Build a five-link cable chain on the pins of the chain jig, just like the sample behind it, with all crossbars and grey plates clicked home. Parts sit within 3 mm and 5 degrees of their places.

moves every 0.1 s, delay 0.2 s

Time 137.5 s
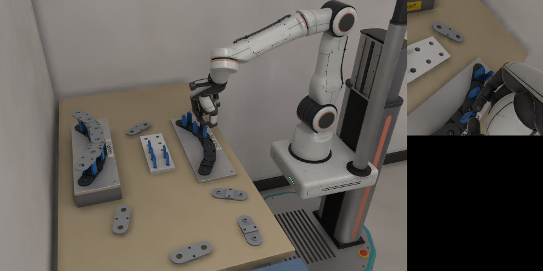C533 R502689550512598485451519585004t524548655i525583657m509564589r485560580l469559573e609598572

hold
hold
hold
R499502500502500501500
R499504499503501502500
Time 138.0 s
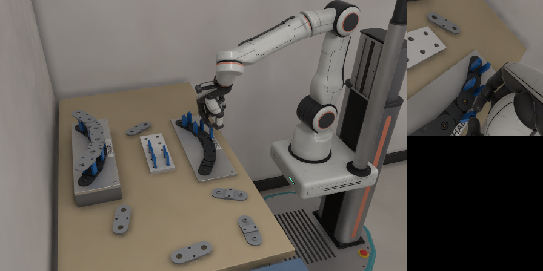C533 R506692551513598485451519585004t524548655i525583657m509564589r485560580l469559573e611598573

R499504499
R500504500
R500505501
R501505501
hold
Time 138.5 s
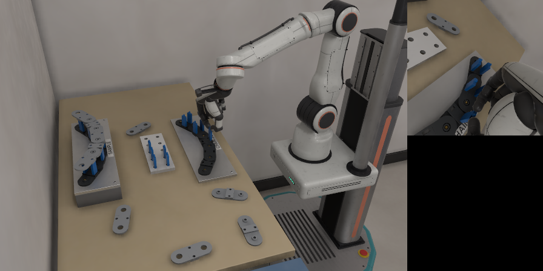C533 R505694551511599488452516586004t524548655i525583657m509564589r485560580l469559573e610598572

hold
hold
R501503500t503511496i502490495r500501499l501500499
R501506500500501500500
R501508500500502500500
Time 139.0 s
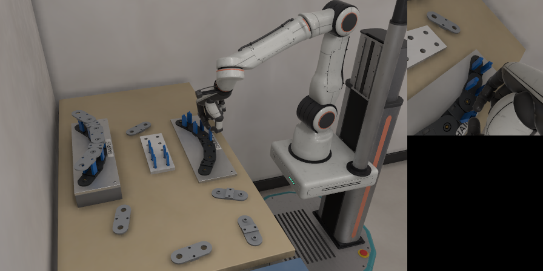C533 R505695551511599488452516586004t524548655i525583657m509564589r485560580l469559573e610598572

R502510501
hold
hold
R501504500
R500500500t501509497i501492496
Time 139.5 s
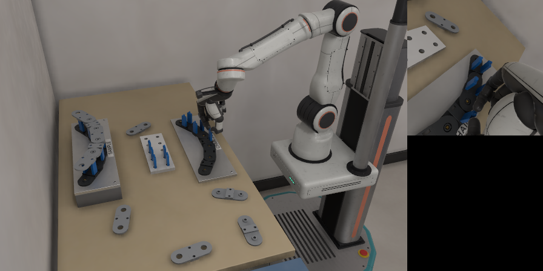C533 R505696551510599487453516587005t524548654i526583656m509564589r486561579l469559572e610598572

R500500500t500503499i500497499
R500500500t500499500i500500499
Rt500498500i500501500
Rt500497500i500502500
Rt500496500i500503500
Ri499504500
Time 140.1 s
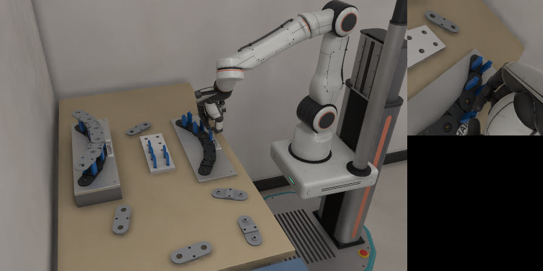C533 R505695551511599488453516587005t523547654i525584656m509564589r486561579l469559572e609598572

Rt500499500m500499502r500499501l500499501
Rt501500500i500503500m500499508r500500505l501498505
Ri500502500m500499508r500498505l500498504
Ri500501500m500500509r501497509l501498508
Rm500500508r500499506l500499505
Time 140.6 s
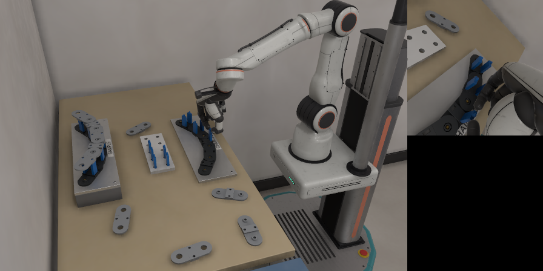C533 R505695551511599488453516587011t523544654i525588657m509563592r486560581l469558574e609598572

Rm500499507r500500505l501500505
Rr500500503l501500502
Rr500500503l501500502
Rm500500501l500500502
Rr500499502l500499502
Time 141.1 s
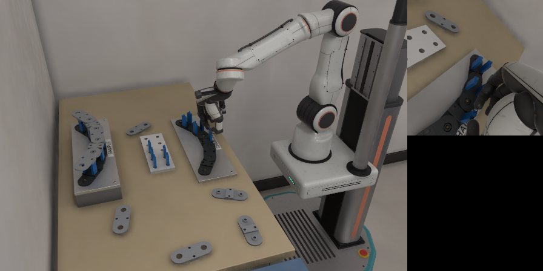C533 R505695551511599488453516587010t524544654i525590657m509562604r486558590l469556582e609598572

R500500500
hold
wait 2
R500492501
R497484500
R486483496500500501500
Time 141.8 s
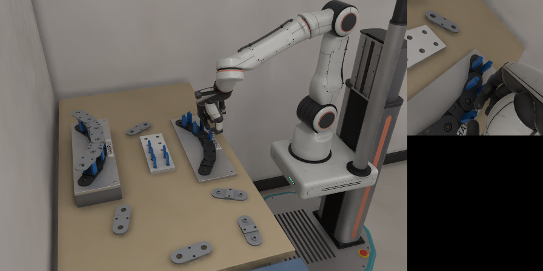C533 R505695551511599488453516587010t524544654i525590657m509562605r486557593l469555584e609598572

R472487492500499501500
R458491488
R449495485500498501500
R444497483500498502500
R443496483499498503500
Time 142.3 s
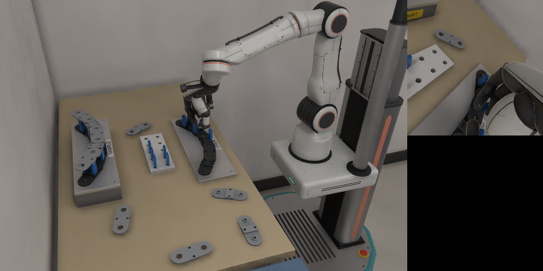C533 R491688547511599488452516586010t524544654i525590657m509562605r486557593l469555584e600598568

R444497483499498503500
R446498484499498503500
R452504486499498503500
R463508489499498503500
R477512493
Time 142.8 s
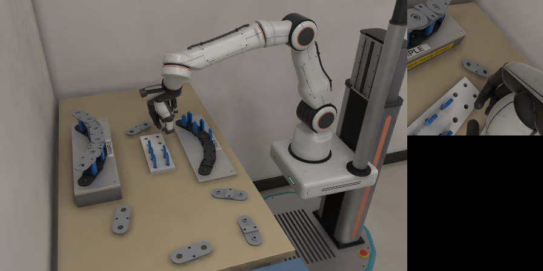C533 R460687537509599489448515584010t524544654i525590657m509562605r486557593l469555584e573605557

R490513497
R497508500
hold
hold
hold
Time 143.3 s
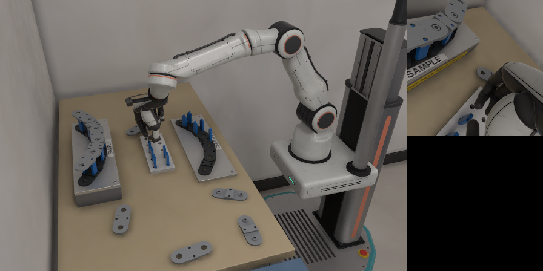C533 R450693535508599488447514584010t524544654i525590657m509562605r486557593l469555584e563610554

hold
hold
hold
R501498500
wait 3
R501504501500499500500
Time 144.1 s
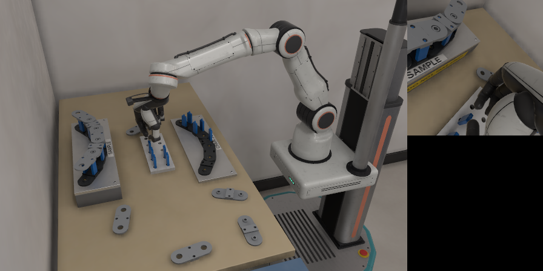C533 R451692535507599488447514584010t524544654i525590657m509562605r486557593l469555584e564610554

R502509501500498500500
R502512501
R501510501
R501506501
hold
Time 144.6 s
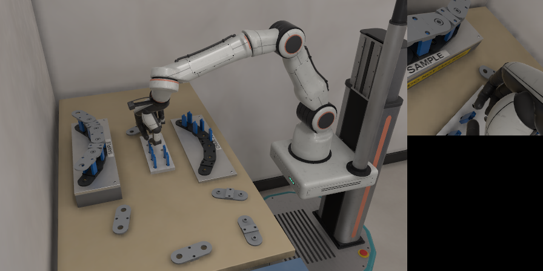C533 R451696535508599488446514583010t524544654i525590657m509562605r486557593l469555584e564610554

hold
Rt500502500i500497500
Rt500505500i500495500
hold
Ri501495500
Rt500498500i500499499
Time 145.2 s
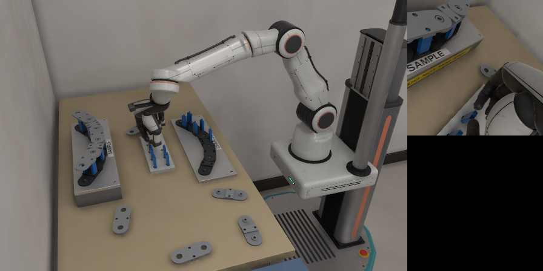C533 R451697535507599488446514583007t524546654i525587657m509562605r486557593l469555584e564610554

Rt501501499i501497498m500500499r500500499l501500499
R500499500m500500496r500501496l501501497
R500495500t500503499i500496499m500500495r500500496l501501496
R501491501i500497499m500500495r500500496
R501489501t500503499i500497499m500500496r499501496l500501497
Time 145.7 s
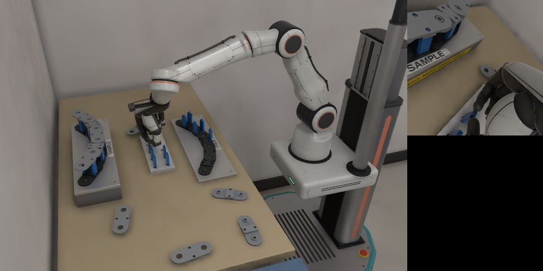C533 R451697535507599488446514583004t525547654i526584656m509562604r486557592l470555583e563610554

R501489501t501505499i501496499m500500496l500501497
R501493501t501505498m500500496r500501497l500501497
Rt501506497i501495498m500501496r500501497l500501497
Rt501507497i501494497m500501497r500501496l500501497
Rt501508497i501493497m500501497l500501497
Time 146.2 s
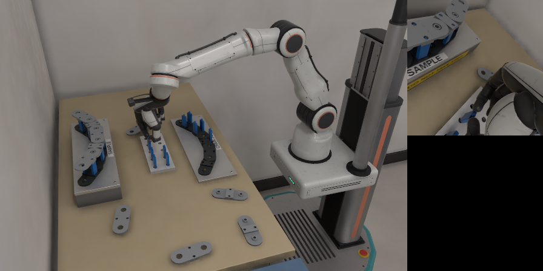C533 R451693535507599488446514583003t524548655i526583656m509562596r486558586l470557578e564609554

R501498501m500501497r500501497l500501497
R506495502m500501497r500501497
R513491504499501500500
R525490508499502500500m500500498r499502498
R537492512500502500500
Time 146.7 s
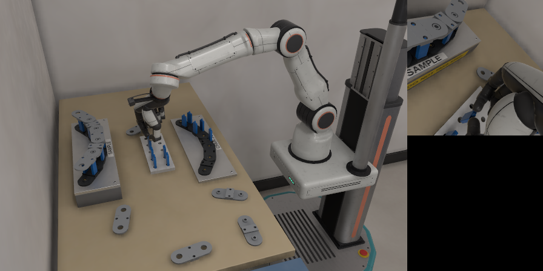C533 R452692535507599488446514583004t524548655i526583657m509564591r486559581l469559573e565609555

R548493515500502499500
R555492517500503499500
R556492518500504499500
R556494518500504498500
R549500516500503498500
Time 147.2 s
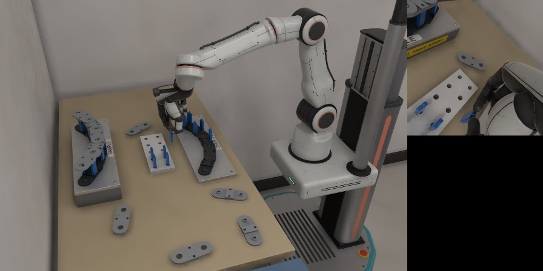C533 R473688541506599487449515585004t524548655i526583657m509564589r485561580l469559573e585601562

R541506513500503498500
R527511508
R514513504
R504509501501500498500
hold
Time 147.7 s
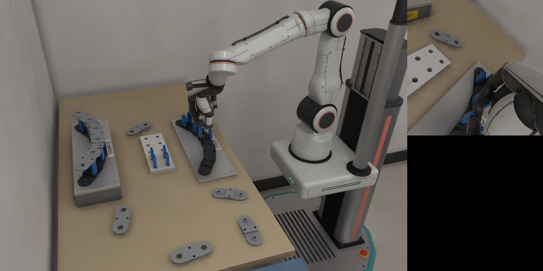C533 R497690549505599485454515587004t524548655i526583657m509564589r485561580l469559573e606598570

hold
hold
R500502501500502499500
R500504501500504499500
R500504500
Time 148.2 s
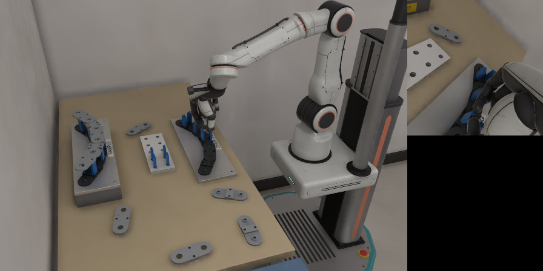C533 R498692549507599486454515588004t524548655i526583657m509564589r485561580l469559573e605598570

R500504500500501500500
R501504500
R501504501
hold
hold
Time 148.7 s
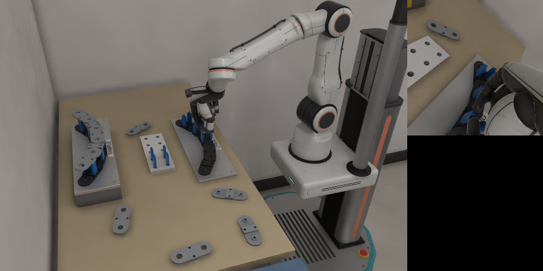C533 R498695549508599486458516589004t524548655i526583656m509564589r485561580l469559573e603598569

R501503500500501500500t502509496i501492496l501500499
R501506500t503511496i502490496
R501508501500502500500i502490496
R502510501t503511496
hold
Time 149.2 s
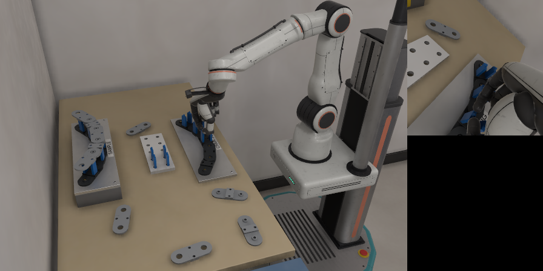C533 R498695549507599486459516590004t524548654i526583656m509564589r485561580l469559572e603598569

hold
R501504500
R500500500t501509497i501493497
R500500500500500499500t500503499i500497499
R500500500t500499499i500500499l500500501
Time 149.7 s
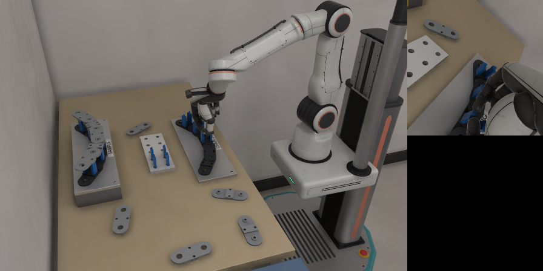C533 R498695549506599486460516590004t524548654i526582656m509564589r485561579l469559572e603598569

Rt500498499i500501499l500500501
Rt500497500i500503500l501500500
Rt500497500i500503500l501500500
Ri500503500
Ri500504500m500499505r500498503l501498503
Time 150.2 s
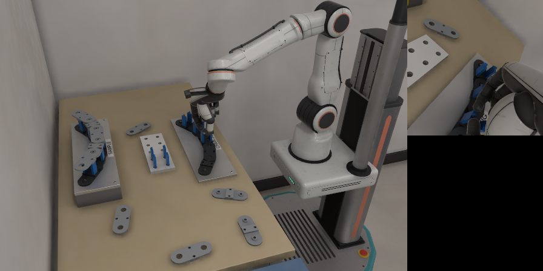C533 R498695549507599486460516590006t524546654i526584656m509564589r485561580l468559573e603598569

Ri499503500m500499507r500497504l501497503
Ri499503501l501498503
Rr500500503l500500502
hold
hold
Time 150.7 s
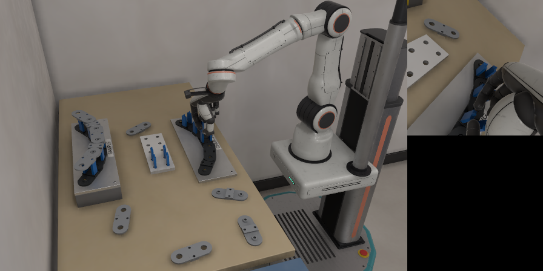C533 R498695549507599486460516590010t524544654i525588656m509562595r486558583l469557575e603598569

Ri500502500
Rl501500500
R500500501
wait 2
R500493501
R498486500
R490484495500499500500t501500501m500499502r500499502l501499502
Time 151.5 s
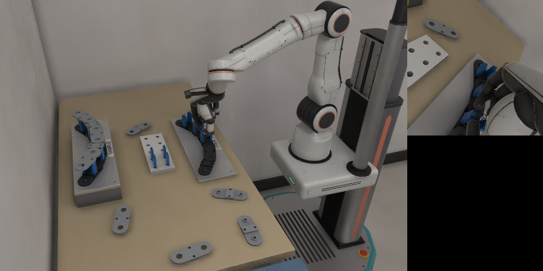C533 R498695549507599486460516590011t524544654i525589656m509563596r486559585l469557577e603598569

R480487487500497500500i500499500m500499505r500498504l500500502
R467493479500496500500m499499507r500499506l500500502
R459498474500495501500m499500506r500498504l500500502
R456500471500494501500m500500504r500500503l501500502
R458500471500494501500r500500503l501500502
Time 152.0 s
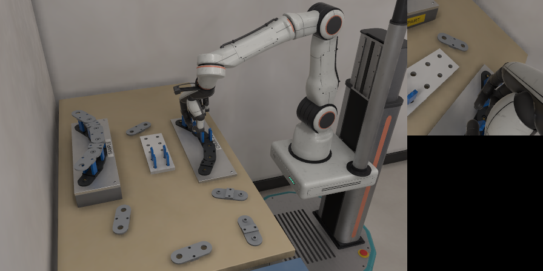C533 R487689542508599487456515588010t524544655i525590656m509561602r486557590l469557579e595599566

R462502475499494502500m500501502l501500502
R469504480499495502500l500500502
R480507487l500500502
R489510493
R497506498l501499502
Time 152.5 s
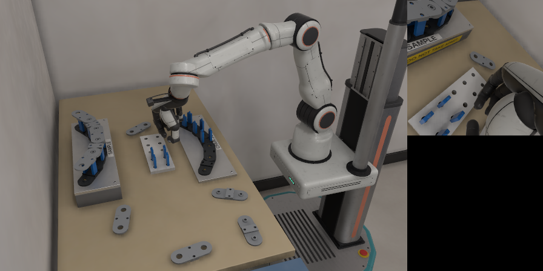C533 R466690529509599488447515584011t525544655i525590656m509562605r486557593l469556582e575604556

hold
R501499500
hold
hold
hold
hold
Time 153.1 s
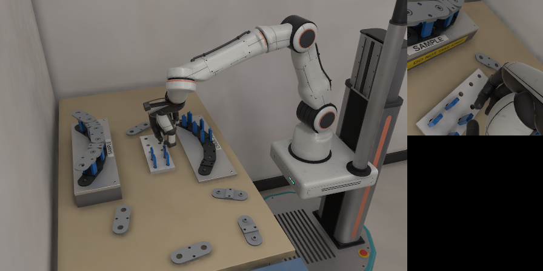C533 R464693527508599488447515584011t525544655i525590656m509562605r486557594l470556584e573605554

R501498501
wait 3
R502504501500499500500
R503509500500498500500
R502511500
R501509501500499501500
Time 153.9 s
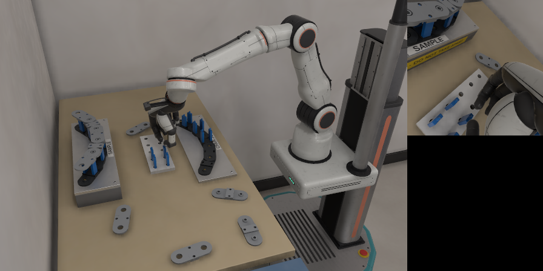C533 R465693527508599488447515583011t525544655i525590656m509562605r486557594l470556584e573605555

R501505501
hold
hold
Rt500503500i500498500
Rt500505500i500495500
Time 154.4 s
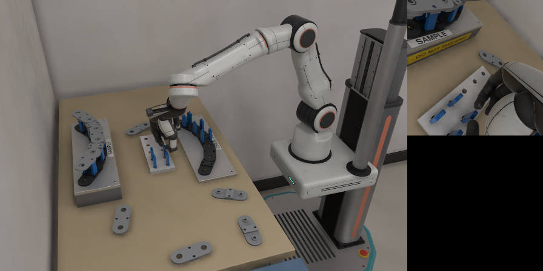C533 R465698527507599488445514582011t525544655i525590656m509562605r486557594l470556584e573605554

hold
Rt500503500i500495500
Rt500498500i500499500
Rt500501498i500497498m500500498r500500499l500500499
Rt500504497i501495497m500499495r500500496l501500496
Rt501506497i501494497
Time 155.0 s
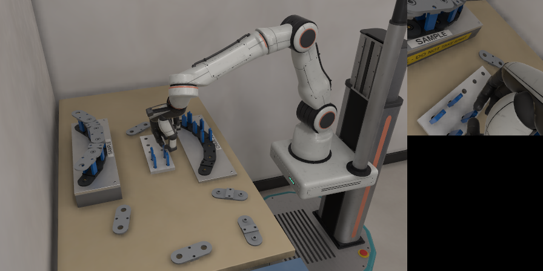C533 R465697527507599488445514582005t525547655i525586657m509562605r486557594l470556584e573605554

Rt500502499i500498499m500500495r500500496l501501496
R500495501t501504499i501496499m500500495r500500496l501501496
R500491501r500500496
R501488501t501505499i501495499m500500496r500501496l500501497
R501489501t501507498i501494498m500500496r500501496l500501497
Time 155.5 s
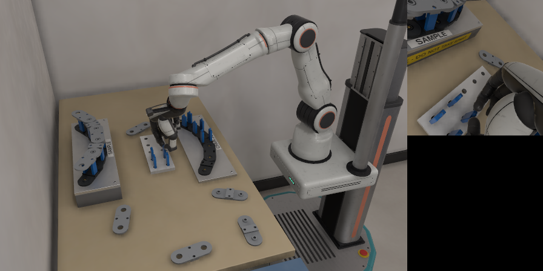C533 R465697527507599488445514582004t524548654i526584656m509562598r486557588l470556579e573605554

R501493500t501508497i501493497m500500496r500501496l500501497
Rm500501496r500501497l500501497
R501499501t501508497r499501497
Rm500502498r499502498l500501498
R501498501
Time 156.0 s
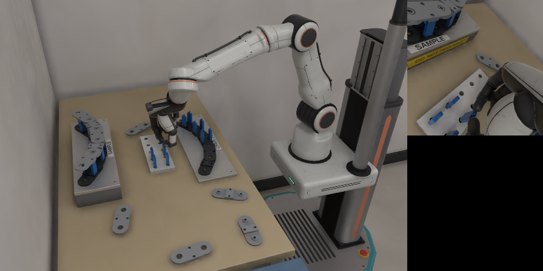C533 R465693527507599488445514582003t524548654i526583656m509562592r486558582l470558574e574605555

R506495501500501500500
R512492502500503499500m500501499r500502499
R522492504500505499500
R533495505500507499500
R544496507500510499500
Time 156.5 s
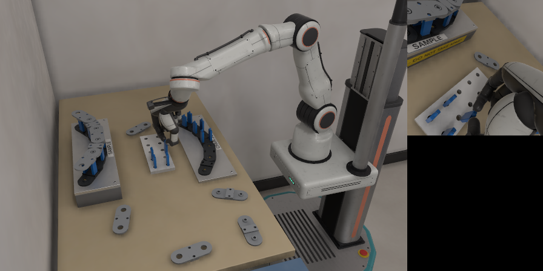C533 R467691527507599488447514583004t524548655i526583656m509564590r486560580l469559572e576604555

R550496508500512498500
R552495508499512497500
R551496507499511497500
R546499507500511497500
R537502506501510497500
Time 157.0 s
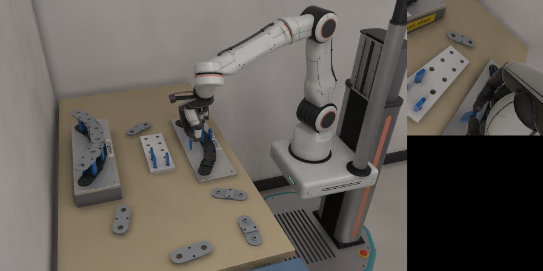C533 R491689530506599485464516592005t524548655i526583656m509565589r486561580l469559572e591599562

R524506504500506497500
R514509502
R506507501
hold
hold
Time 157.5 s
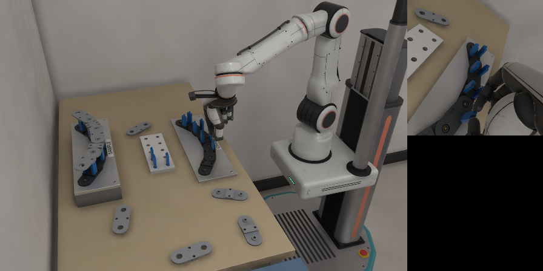C533 R508691533506598484478517596005t524548655i526583656m509565589r486561580l469559572e601598567

hold
hold
R500500501
hold
Rt503508496i501493497
hold
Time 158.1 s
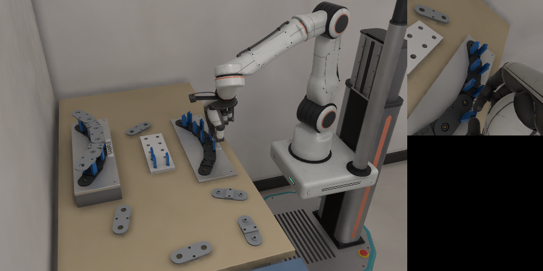C533 R508692533507598484477517596005t524548655i526583656m509565589r486561580l469559572e600598567

hold
R500502500499501500500
R500505500499502500500
R500505501
R500504501
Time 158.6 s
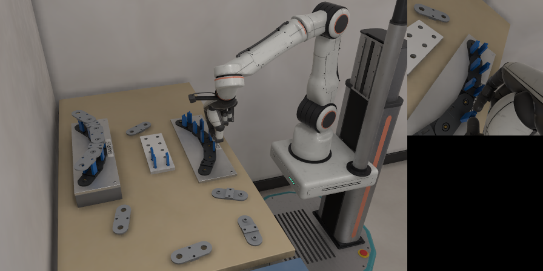C533 R508693533507598483479518596005t525548654i525584657m509565589r486561580l469559572e600598567

R500504501
R500504501
hold
hold
R501503501t501510496i501492496
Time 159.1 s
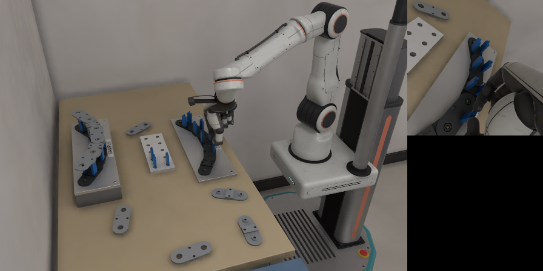C533 R508695533507598483479518596005t525548654i525584657m509565589r486561580l469559572e599598567

R502506501499499500500t501511496i502490496
R502508501499498499500
R502510501500498499500
Ri502490496
hold
R501504500
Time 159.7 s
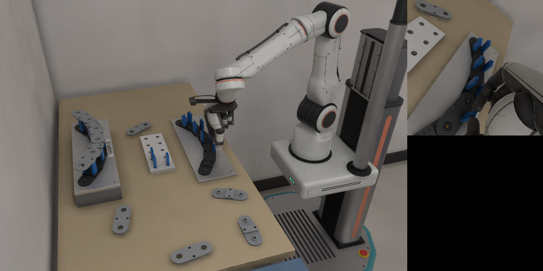C533 R508696533507598482477519595005t525548654i526583656m509565589r486561580l469559572e600598567

R500500500t500509497i501492497
R500500500t500503499i500497499
Rt500499499i500500499
Rt500498499i500501499
Rt501497500i500503500
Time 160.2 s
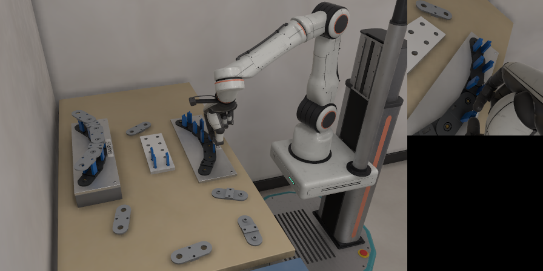C533 R508695533507598482477519595005t525548654i525583657m509565589r486561580l469559572e600598567

Rt501497500i500503500
Ri500503500
Rt500499500i500503500m500498505r500498503l500499502
Rt499500501m500499508r500499505l501497508
Rt499500501i499502501m500499508r500496507l500499506
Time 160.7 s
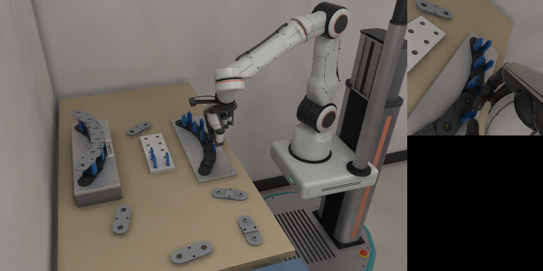C533 R508696533508598482477519595010t526545654i526587656m509565589r486561580l469559572e600598567

Rm500500509r500498508l501499504
Rm500499507r500499507l501498504
Rm500500503r500500506l501498504
Rm500500503r500500503l501499504
Rm500500503r500500502
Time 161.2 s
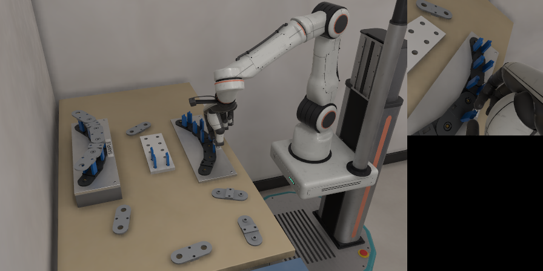C533 R508696533508598482477519595011t525544655i525590657m509562602r486557590l469556580e600598567

R500498500m500500503l500500502
R500492500
R498485500
R487483499500498500500
R473486497501495501500
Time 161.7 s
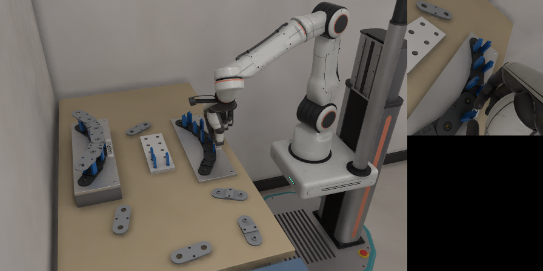C533 R508694532507598482477519595011t525544655i525590657m509562605r486557594l469555584e600598567

R458491494501493501500
R448495491501491501500
R443496491501490502500
R443496491500490503500
R444497491500490503500
